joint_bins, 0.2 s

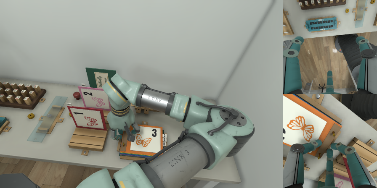R joints 67 80 -72 132 -130 108 130, 329 -377 48, 0 0 -100, 40 92 0, 21, tips 0 -33 146, 10 6 147, -10 5 147. L joints 123 31 -97 89 -107 127 -77, 484 165 328, 0 0 -100, 0 -100 0, 142, tips 0 82 147, 71 -41 147, -71 -41 147. Torso joints 295. Base. Camera 13 -316 595, 65 -26 -71, -32 -94 5

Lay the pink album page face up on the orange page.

129 128 128 128 128 129 127 46 128 131 129 132 130 128 124 130 128 128 128 128 128 128 128 128 255 128 128 128 128 128 128 128 128 128 128 128 128 128
